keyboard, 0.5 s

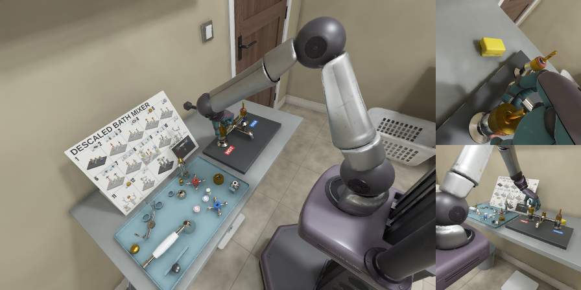R -35 579 670, 0 100 0, 38 0 92, 49, tips 15 14 124, 24 79 126, 6 79 126, -10 40 64, -21 39 56. Base. Camera 1504, -6 71 71, 100 9 0

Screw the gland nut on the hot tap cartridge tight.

> d1 k1 q54 x1 little 0 1 1
